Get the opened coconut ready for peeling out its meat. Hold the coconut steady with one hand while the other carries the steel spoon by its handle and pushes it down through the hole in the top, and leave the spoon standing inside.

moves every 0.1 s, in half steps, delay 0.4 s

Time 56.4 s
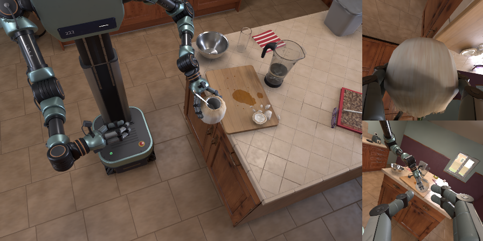C558 R452719374578514561559451435034t500473645i512525646m488525646e375718412 L544766429552563442574501567120t500568646i512432647m488430647e509721542

L578512572500466500500
L575512568501468498500
L573516567501468498500
L563524557500468500500
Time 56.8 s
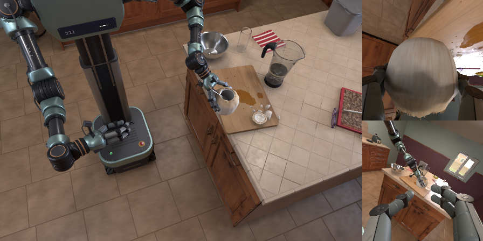C558 R452719374578514561559451435034t500473645i512525646m488525646e375718412 L561770443564563455557501582120t500568646i512432647m488430647e519707545

L552534547500470500500
L534544534500472500500
L518546521501476498500
L504546509501480498500
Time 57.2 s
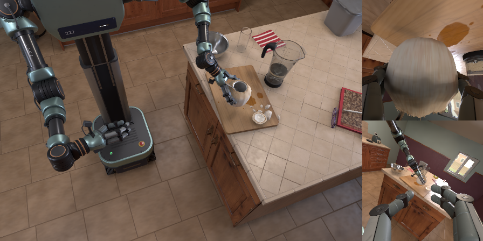C558 R452719374578514561559451435034t500473645i512525646m488525646e375718412 L579774458573563472535500594120t500568646i512432647m488430647e524700544

L496540503500486500500
L494530499498490499500
L494522499498492499500
L494508499
